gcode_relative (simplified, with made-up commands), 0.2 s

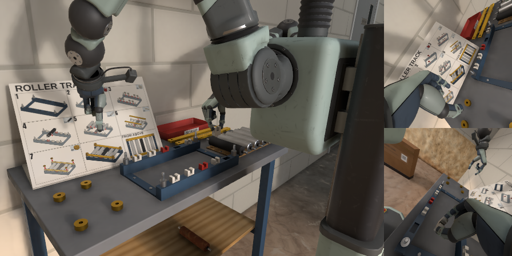R 327 -25 131, -25 4 -97, 20 98 -1, 12, tips 13 22 104, 13 55 105, 6 38 53, -8 36 48. L 400 336 192, 0 -1 -100, -91 42 0, 29, tips 13 -11 104, 12 -67 105, 5 -37 62, -8 -34 55. Base. Camera -191 614 375, 67 -68 -29, -71 -71 2

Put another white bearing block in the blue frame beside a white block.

T1 G91 G1 X-31.2 Y-2.1 Z-15.1 A0.0 B0.1 C7.6 S0.0
T1 M100 (thumb) 0.0 -2.0 0.0
T1 M100 (index) 0.0 1.0 0.0
